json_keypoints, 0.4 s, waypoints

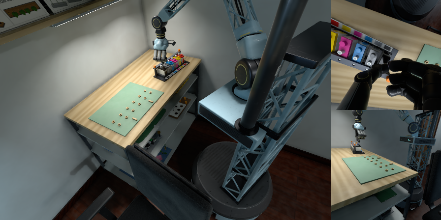R 736 27 962, -3 5 -100, -56 82 6, 0, tips 0 -2 174, 30 14 134, 0 17 135, -30 14 134. Base. Camera -237 684 1606, 60 -38 -70, -61 -79 -9
{"arm": {"points": [739.3, 20.8, 1081.5, 741.8, 19.0, 961.1, 730.5, 35.4, 962.3], "thumb": [0.0, -2.1, 174.5], "index": [30.3, 13.7, 133.9], "middle": [0.0, 17.3, 134.7], "ring": [-30.3, 14.2, 133.8]}, "base": [0.0, 0.0, 0.000]}

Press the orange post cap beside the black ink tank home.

{"arm": {"points": [743.7, 70.9, 1080.9, 761.0, 44.0, 964.8, 749.9, 60.2, 961.1], "thumb": [0.0, -1.7, 175.1], "index": [30.3, 13.9, 133.0], "middle": [0.0, 15.8, 133.4], "ring": [-30.3, 14.7, 132.9]}}
